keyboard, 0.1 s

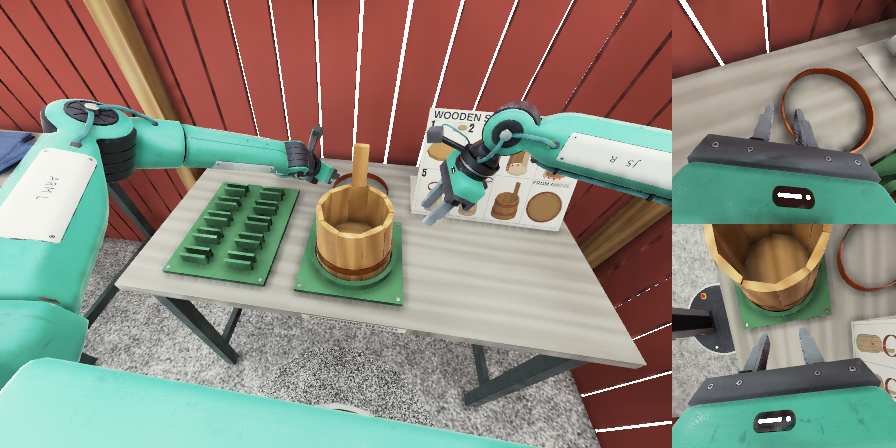R 198 399 398, -36 93 5, 16 1 99, 44. L -15 520 689, 44 67 60, 77 6 -63, 30. Base. Camera 1388, 0 74 67, 100 0 0

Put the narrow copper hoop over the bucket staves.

-
